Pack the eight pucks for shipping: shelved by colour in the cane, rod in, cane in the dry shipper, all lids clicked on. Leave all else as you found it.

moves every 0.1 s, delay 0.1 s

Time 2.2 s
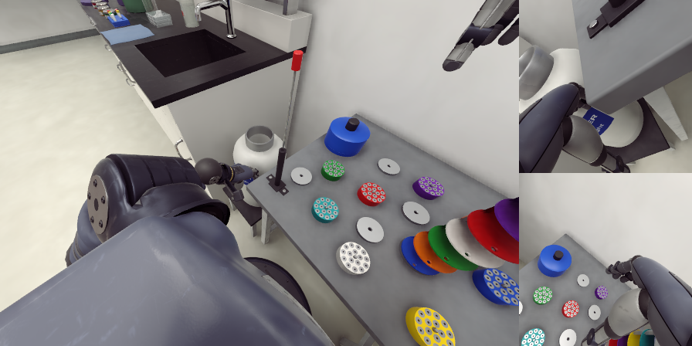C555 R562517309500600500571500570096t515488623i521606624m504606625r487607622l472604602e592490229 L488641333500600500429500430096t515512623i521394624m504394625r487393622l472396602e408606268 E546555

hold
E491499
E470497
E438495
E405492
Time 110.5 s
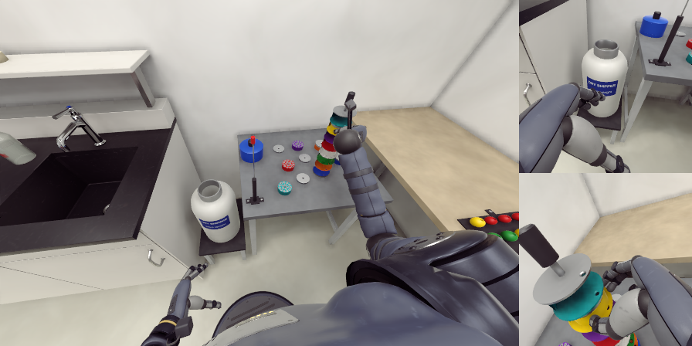C549 R583600396488553584599499514045t515517624i524576625m506576625r490540566l479539559e586619287 L464655271554577534553500415096t515512623i521394624m504394625r487393622l472396602e435608155 E479549

R499500502
Rt500501500
R500500500
Ri499500500
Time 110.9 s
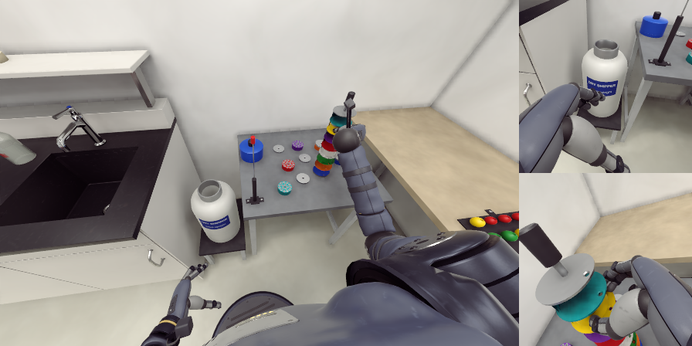C549 R583600397488553584599499514045t515517624i524576625m506576625r490540566l479539559e586619288 L464655271554577534553500415096t515512623i521394624m504394625r487393622l472396602e435608155 E479549

R500500499
R501500494
R501501487e506502489
R499505480498499500500e507503485
R495512477494499499500t500496500i500504500m500505500e505504485
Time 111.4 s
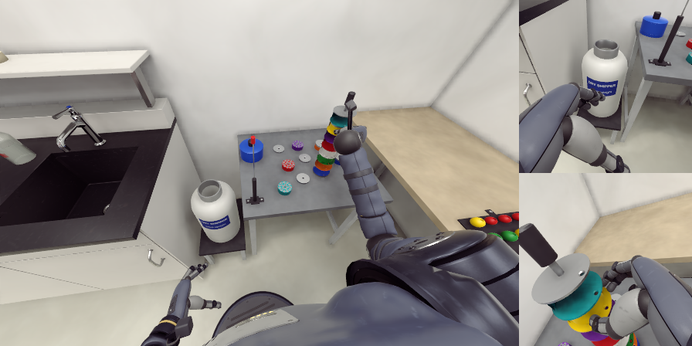C549 R584601394488553584599499514044t515517624i523576625m506576625r490540566l479539559e587619286 L464655271554577534553500415096t515512623i521394624m504394625r487393622l472396602e435608155 E479549

R487525481488498496500t500487500i500513500m500513500e500503491
R479536487483497494500t500483500i500517500m500517500e496502499
R475541490480497494500m500513500e492502505
R474542491479497494500e489502508
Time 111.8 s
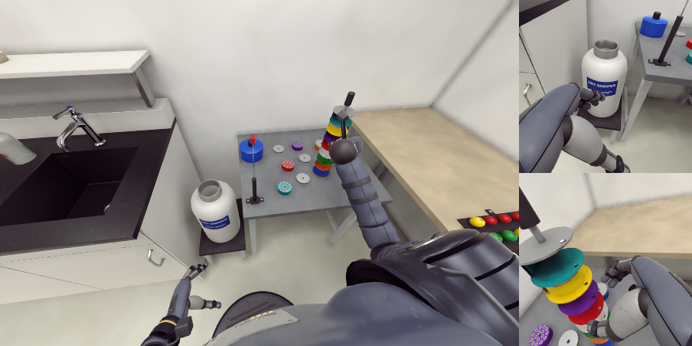C549 R579611386489566574598497517067t515506625i523588625m506588625r490540566l479539559e587621282 L464655271554577534553500415096t515512623i521394624m504394625r487393622l472396602e435608156 E479549

R475542493479496494500e488501511
R476542496479495494500t500499500e487500513
R477541501479493494500e487498516
R479539506479491493500
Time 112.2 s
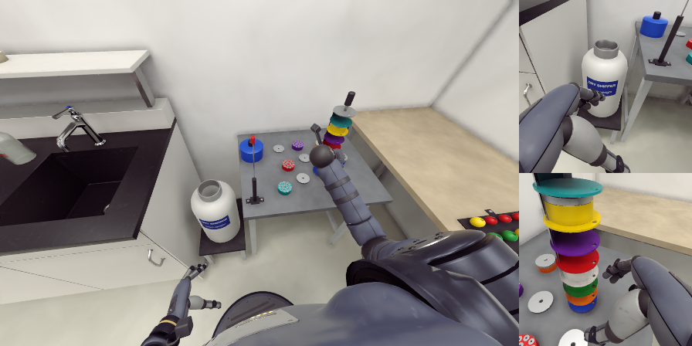C549 R568630381493587550597494524080t515500624i523594625m506594625r490540566l479539559e582622286 L464655271554577534553500415096t515512623i521394624m504394625r487393622l472396602e435608155 E479549

R482536512479489493500
R484534517480487494500
R485531520482487495500
R488526520484487496500
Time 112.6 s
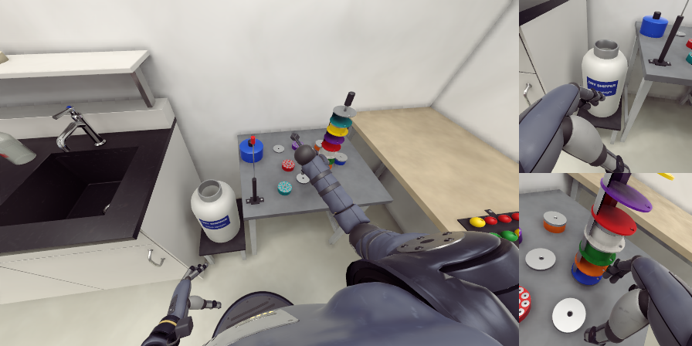C549 R560647385498598520591494541080t515499624i523594625m506594625r490540566l479539559e576619295 L464655271554577534553500415096t515512623i521394624m504394625r487393622l472396602e435608155 E479549

R492518515489490497500
R495511509493494498500
R498505504
hold
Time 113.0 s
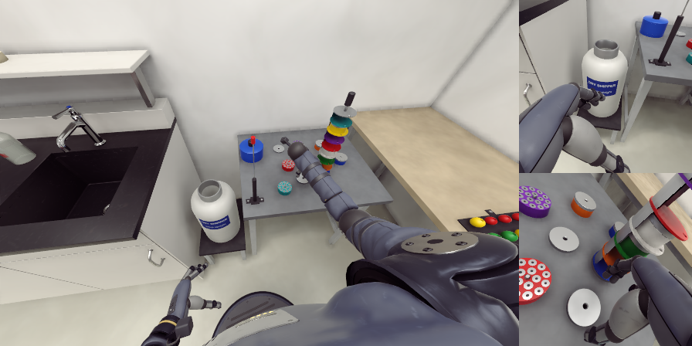C549 R556656390502600501584498555080t515499624i523594625m506594625r490540566l479539559e570616303 L464655271554577534553500415096t515512623i521394624m504394625r487393622l472396602e435608155 E479549

hold
R500504500
R500509500
R500515500
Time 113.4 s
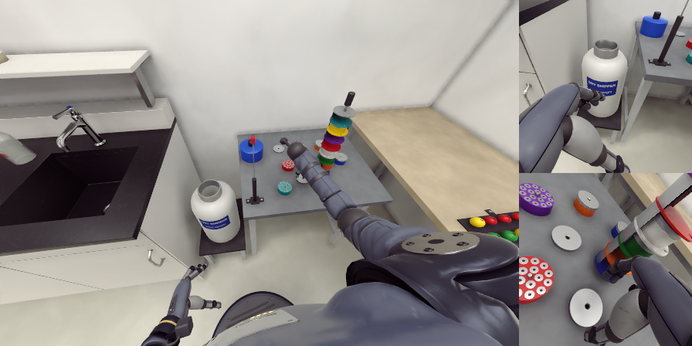C549 R556657391502600501583498555080t515499624i523594625m506594625r490540566l479539559e570615304 L464655271554577534553500415096t515512623i521394624m504394625r487393622l472396602e435608155 E479549

R500519501
R500518501
R500515500
R500513500
